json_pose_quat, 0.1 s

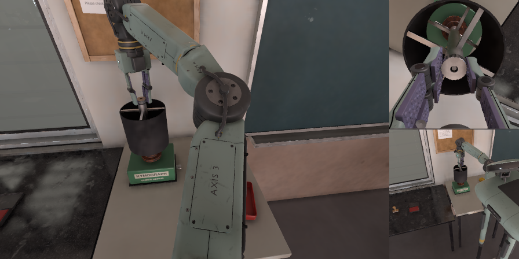R 810 -22 346, 0 0 -100, -30 95 0, 29. Base. Camera 239 -26 614, 77 -24 -59, -30 -95 0
{"arm": {"position": [0.810, -0.022, 0.346], "rotation": [0.003, 0.152, -0.988, 0.002], "gripper": 0.029}, "base": [0.000, 0.000, 0.000]}

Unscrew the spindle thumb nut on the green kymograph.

{"arm": {"position": [0.813, -0.022, 0.346], "rotation": [-0.003, 0.390, -0.921, 0.002], "gripper": 0.020}}
